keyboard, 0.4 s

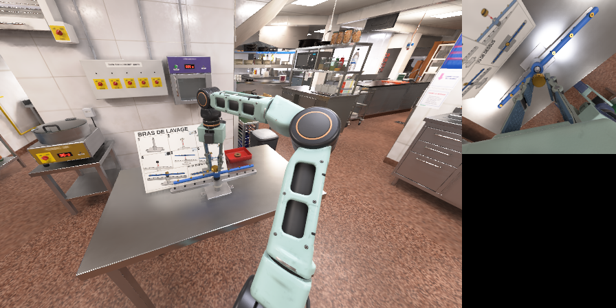R -71 386 548, 1 100 -1, 98 -1 -18, 31. Base. Camera 552, 0 51 86, 100 0 0

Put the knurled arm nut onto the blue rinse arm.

> d3 f13 w15 x31
